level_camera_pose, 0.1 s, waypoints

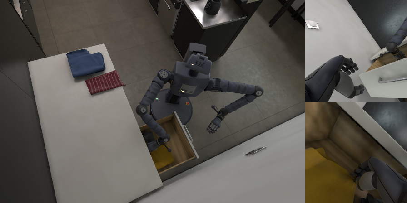R 158 1621 262, -19 98 -10, -85 -22 -48, 0, tips 16 49 121, 20 56 125, 5 51 123, -12 49 121, -28 51 109. L 643 1450 427, -55 61 -57, 34 79 51, 45, tips 15 -17 124, 21 -77 125, 4 -77 125, -13 -77 122, -27 -79 109. Base. Camera 2252, 10 90 42, 99 -11 0
R539905316481598490415478452000t500500500i500500500m500500500r500500500l500500500 L661863357445561443534579551045t500500500i500500500m500500500r500500500l500500500 B500500500

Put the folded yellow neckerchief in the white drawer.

R538906315479597489415476453000t505528481i499476488m499493496r500501500 L661863357446561442534578552045m500501500r500501500l500501500
